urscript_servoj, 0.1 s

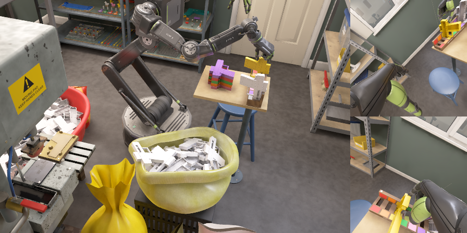R joints 70 7 -43 66 43 -79 32, 645 -3 174, -5 24 -97, 98 21 0, 25, tips 14 20 125, 14 74 125, 6 45 62, -10 43 56, -22 42 51. L joints 90 89 -60 132 85 -85 43, 366 340 261, 0 0 -100, -100 0 0, 96, tips 15 12 123, 21 -106 124, 4 -106 125, -13 -107 122, -28 -104 102. Torso joints 333. Base. Camera 899 -1493 975, -34 68 -65, 88 48 4
servoj([1.2183, 0.1286, -0.7479, 1.1606, 0.7539, -1.3776, 0.5503]) # right
rq_move(189) # right
set_thumb([0.014, 0.020, 0.125]) # right
set_index([0.014, 0.074, 0.125]) # right
set_middle([0.006, 0.045, 0.062]) # right
set_ring([-0.010, 0.043, 0.056]) # right
set_little([-0.022, 0.042, 0.051]) # right
servoj([1.5733, 1.5558, -1.0452, 2.2977, 1.4852, -1.4897, 0.7430]) # left
rq_move(0) # left
set_thumb([0.015, 0.012, 0.123]) # left
set_index([0.021, -0.106, 0.124]) # left
set_middle([0.004, -0.106, 0.125]) # left
set_ring([-0.013, -0.107, 0.122]) # left
set_little([-0.028, -0.104, 0.102]) # left
set_torso([0.333])
set_base([0.000, 0.000, 0.0000])

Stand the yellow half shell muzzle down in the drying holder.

servoj([1.2191, 0.1284, -0.7474, 1.1596, 0.7549, -1.3786, 0.5499]) # right
rq_move(186) # right
set_thumb([0.014, 0.018, 0.125]) # right
set_index([0.014, 0.076, 0.125]) # right
set_middle([0.007, 0.045, 0.063]) # right
set_ring([-0.011, 0.042, 0.056]) # right
set_little([-0.021, 0.041, 0.052]) # right
